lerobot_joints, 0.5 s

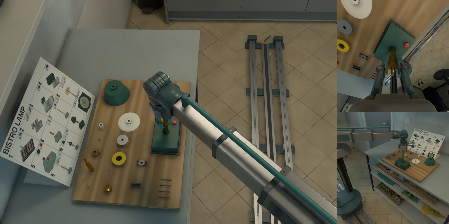R joints -49 90 150 152 0 -90 13, 553 573 143, 0 0 -100, 58 -82 0, 20. Torso joints 707. Base. Camera -57 397 1218, 52 13 -85, 12 -99 -8
{"j1.pos": -48.7, "j2.pos": 89.5, "j3.pos": 150.4, "j4.pos": 152.3, "j5.pos": 0.1, "j6.pos": -89.7, "j7.pos": 13.4, "grip.pos": 21, "t1.pos": 707.1, "forward.pos": 0.0, "left.pos": 0.0, "turn_left.pos": 0.0}

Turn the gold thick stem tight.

{"j1.pos": -48.7, "j2.pos": 89.5, "j3.pos": 149.9, "j4.pos": 151.7, "j5.pos": 0.2, "j6.pos": -89.4, "j7.pos": 87.1, "grip.pos": 10, "t1.pos": 707.1, "forward.pos": -0.1, "left.pos": 0.0, "turn_left.pos": 0.0}
